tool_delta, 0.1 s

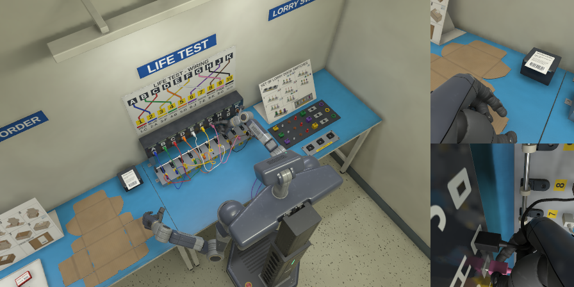R -86 1684 1224, -99 3 14, 3 100 -7, 4, tips 13 33 124, 16 59 125, 7 45 63, -10 43 56, -22 42 51. L -403 1678 646, 10 77 63, 99 0 -16, 12, tips 15 -28 125, 15 -66 125, 7 -43 74, -10 -40 66, -22 -40 59. Base. Camera 1855, -4 84 54, 100 5 0

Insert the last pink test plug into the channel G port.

R502498504499501501496t505522491i504477490m500500500r500500500l501499500 L500500500500500500501t500500500i500500500m500500500r500500500l500500500 B500500500
